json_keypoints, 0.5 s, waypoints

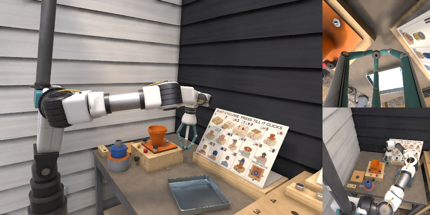R 686 -181 118, -8 2 -100, 28 -96 -4, 22, tips 0 -17 198, 16 9 199, -14 8 199. Base. Camera -25 -962 579, 55 81 -22, 83 -56 4
{"arm": {"points": [696.2, -182.8, 237.3, 680.3, -160.8, 118.6, 692.1, -200.6, 116.9], "thumb": [0.0, -17.2, 198.4], "index": [15.5, 9.1, 199.2], "middle": [-14.4, 7.9, 198.9]}, "base": [0.0, 0.0, 0.000]}

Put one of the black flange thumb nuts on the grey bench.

{"arm": {"points": [681.2, -231.8, 146.1, 669.1, -215.0, 27.2, 673.6, -241.4, 26.0], "thumb": [0.0, -9.2, 196.4], "index": [1.5, 0.1, 194.2], "middle": [-1.4, 1.9, 194.9]}, "base": [0.0, 0.1, 0.000]}
